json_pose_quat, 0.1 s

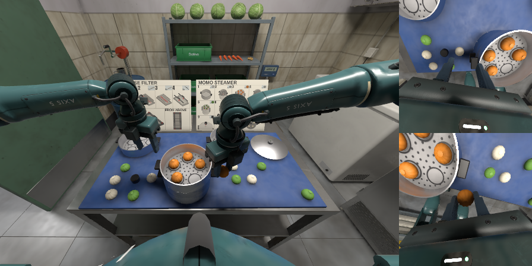R 360 -74 169, 0 1 -100, 48 -88 -1, 36. L 436 177 191, 4 -3 -100, -25 -97 2, 52. Base. Head 0 40. Camera 114 0 525, 77 0 -64, 0 -100 0
{"right": {"position": [0.360, -0.074, 0.169], "rotation": [0.003, -0.969, -0.246, -0.002], "gripper": 0.036}, "left": {"position": [0.436, 0.177, 0.191], "rotation": [0.012, 0.992, -0.124, 0.022], "gripper": 0.052}, "base": [0.000, 0.000, 0.000], "head": [-0.001, 0.698]}

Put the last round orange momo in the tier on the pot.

{"right": {"position": [0.365, -0.027, 0.184], "rotation": [0.002, -0.960, -0.282, -0.001], "gripper": 0.033}, "left": {"position": [0.465, 0.222, 0.183], "rotation": [0.011, 0.999, -0.044, 0.020]}}
